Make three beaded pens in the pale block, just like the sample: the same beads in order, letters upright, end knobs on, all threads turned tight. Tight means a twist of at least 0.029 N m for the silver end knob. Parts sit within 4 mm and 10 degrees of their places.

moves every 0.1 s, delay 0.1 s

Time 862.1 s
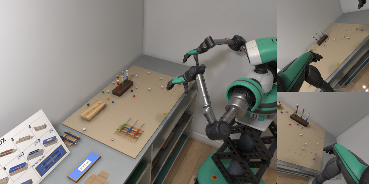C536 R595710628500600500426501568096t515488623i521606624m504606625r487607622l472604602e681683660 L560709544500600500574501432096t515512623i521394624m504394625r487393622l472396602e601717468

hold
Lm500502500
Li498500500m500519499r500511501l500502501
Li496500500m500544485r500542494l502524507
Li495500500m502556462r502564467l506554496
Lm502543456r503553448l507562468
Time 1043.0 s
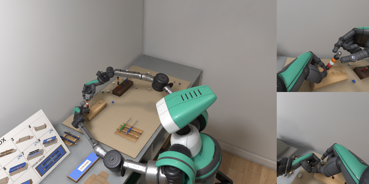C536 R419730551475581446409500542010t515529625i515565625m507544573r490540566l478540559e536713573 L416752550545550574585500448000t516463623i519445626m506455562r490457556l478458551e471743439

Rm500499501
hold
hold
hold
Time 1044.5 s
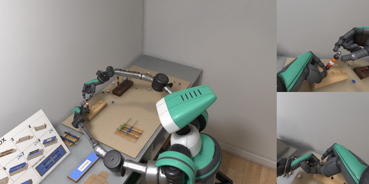C536 R418730552475581446409500542010t515529625i515564625m507543574r490540566l479539560e535713573 L416752551545550574585500448000t516463623i517445626m506455562r490457556l478458551e471743439

hold
R500499500500504500500t500505500i501495500
R502499499500513500500t500505500i501495500
R503499499500523501500t500500499i501496500
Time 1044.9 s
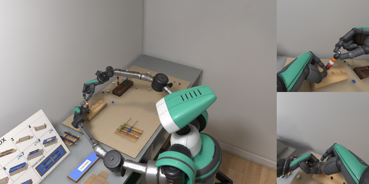C536 R418730553474581447410501544002t515535625i516560626m507543574r490540566l479539560e535713572 L416752550545550574585500448000t516463623i517445626m506455562r490457556l478458551e471743439

R504500497500531500500t500504498i500496498r500500499l500500499e511474495
R504500496500536500500t501509497i501492497m500500497r500500497l500500497e504470486
R503499496500535500500t502510497l501500497e496474480
R502499497500530500500m500500497r500500497
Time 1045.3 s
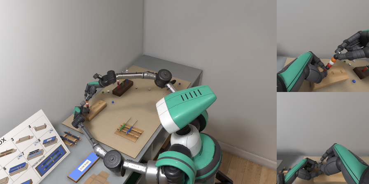C536 R419730553455581463437501578000t515535624i516558625m507543574r490540565l479539559e539703571 L416752551545550574585500448000t516463623i517445626m506455562r490457556l478458551e471743439

R501499498501518500500m500500497r500500497l501501497
Ri501492497m500500497
Rt501508498m500500497r500500497
Rm500500497r500500497l500500498
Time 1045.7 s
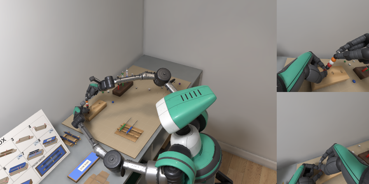C536 R419730552446581478462500592000t515536624i516558625m507544569r490540561l479540555e537698565 L416751551545550574585500448000t516463623i517445626m506455562r490457556l478458551e471743439

R500499499500502500500
R501499498500514500500m500500497r500501497l500500498
R502499497500527500500
R501499495500533500500t502509497i501493498m500500497l500501498e475493462
